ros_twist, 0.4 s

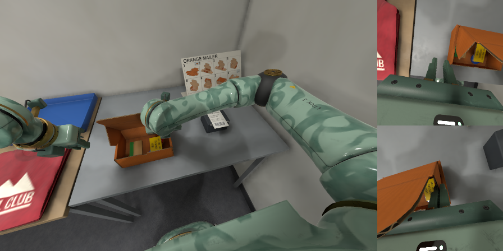R 487 -17 154, 54 -2 -84, -6 -100 -2, 2. L 454 257 194, 36 -3 -93, -8 -100 0, 16. Base. Head -16 49. Camera 150 -20 547, 63 -18 -76, -27 -96 0

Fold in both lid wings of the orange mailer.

right_twist: {linear: {x: 0.000, y: 0.000, z: 0.000}, angular: {x: 0.00, y: 0.00, z: 0.00}}
right_gripper: {position: 0.000}
left_twist: {linear: {x: 0.071, y: -0.035, z: 0.190}, angular: {x: 0.27, y: 0.24, z: -1.30}}
left_gripper: {position: 0.016}
cmd_vel: {linear: {x: 0.000, y: 0.000}, angular: {z: 0.000}}
head: {pan: 0.00, tilt: 0.00}
